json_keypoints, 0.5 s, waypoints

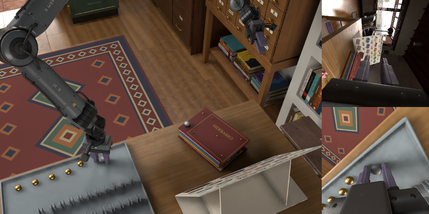R 169 -461 22, 0 0 -100, 86 51 0, 32. L 430 260 225, 68 -73 -8, -2 -13 99, 29. Base. Camera 801 -876 1081, -43 53 -73, 79 62 -2
{"right": {"points": [168.6, -461.5, 141.8, 146.0, -474.6, 21.8, 191.2, -448.2, 21.8]}, "left": {"points": [348.0, 347.6, 235.4, 429.3, 257.2, 249.6, 430.1, 263.4, 201.4]}, "base": [0.0, 0.0, 0.000]}

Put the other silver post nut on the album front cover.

{"right": {"points": [168.6, -460.1, 151.7, 160.1, -465.1, 31.7, 177.2, -454.9, 31.7]}, "left": {"points": [347.9, 347.6, 235.1, 429.3, 257.2, 249.6, 430.1, 263.3, 201.4]}, "base": [-0.1, 0.1, 0.000]}
